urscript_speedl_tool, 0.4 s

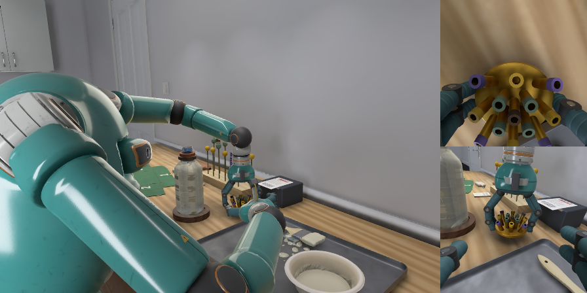R 75 342 820, -7 22 97, 98 -14 10, 104, tips 0 -61 146, 12 60 147, -12 60 147. L 61 413 980, -1 100 0, 100 1 4, 79, tips 0 50 146, 12 -46 147, -12 -46 147. Base. Camera 447, -1 21 98, 100 3 0

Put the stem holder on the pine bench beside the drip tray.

speedl(in_tool([0.000, 0.000, 0.000, 0.00, 0.00, 0.00]), a=5) # right
rq_move(44) # right
set_thumb([0.000, 0.000, 0.000]) # right
set_index([0.000, 0.000, 0.000]) # right
set_middle([0.000, 0.000, 0.000]) # right
speedl(in_tool([-0.011, 0.004, 0.028, 0.00, 0.00, -0.03]), a=5) # left
rq_move(125) # left
set_thumb([0.000, 0.000, 0.000]) # left
set_index([0.000, 0.000, 0.000]) # left
set_middle([0.000, 0.000, 0.000]) # left
set_base([0.000, 0.000, 0.000])
